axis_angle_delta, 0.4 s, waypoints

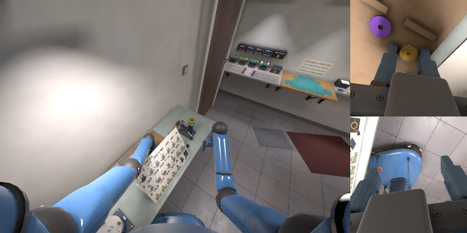R 507 -224 233, 0 0 -100, 0 -100 0, 94. L 576 198 20, 0 0 -100, -25 -97 0, 34. Base. Camera 110 2 962, 69 2 -72, 2 -100 0

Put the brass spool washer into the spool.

right position: 0.1 0.0 0.0
left position: 0.0 0.0 -0.1; rotation: 0.95 -0.15 0.26 0.1; gripper: 2.0
base: 0.0 0.0 0.0
